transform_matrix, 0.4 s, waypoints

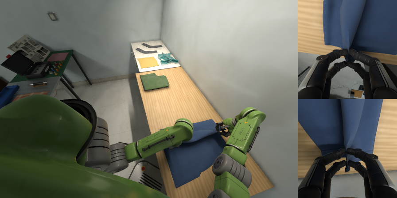R 574 -307 899, 6 8 -100, 74 66 9, 0, tips 18 -9 144, 18 5 142, -18 7 143, -18 -9 144. L 327 -1 941, 6 9 -99, -71 -69 -10, 0, tips 18 10 145, 18 -6 143, -18 -7 144, -18 8 144. Base. Camera 101 34 1604, 56 28 -78, 45 -89 0
right matrix: -0.665 0.745 0.056 0.574 0.747 0.661 0.076 -0.307 0.019 0.092 -0.996 0.899; gripper: 0.000; thumb: 0.018 -0.009 0.144; index: 0.018 0.005 0.142; middle: -0.018 0.007 0.143; ring: -0.018 -0.009 0.144
left matrix: 0.699 -0.713 0.061 0.327 -0.715 -0.694 0.086 -0.001 -0.019 -0.104 -0.994 0.941; gripper: 0.000; thumb: 0.018 0.010 0.145; index: 0.018 -0.006 0.143; middle: -0.018 -0.007 0.144; ring: -0.018 0.008 0.144
base: 0.000 0.000 0.000

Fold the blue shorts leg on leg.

right matrix: -0.666 0.744 0.056 0.583 0.746 0.662 0.076 -0.298 0.019 0.092 -0.996 0.899; thumb: 0.018 0.010 0.134; index: 0.018 -0.020 0.127; middle: -0.018 -0.021 0.127; ring: -0.018 0.020 0.127
left matrix: 0.699 -0.713 0.061 0.326 -0.715 -0.694 0.086 -0.001 -0.019 -0.104 -0.994 0.941; thumb: 0.018 -0.012 0.133; index: 0.018 0.021 0.126; middle: -0.018 0.022 0.126; ring: -0.018 -0.021 0.127
base: -0.009 -0.009 0.003
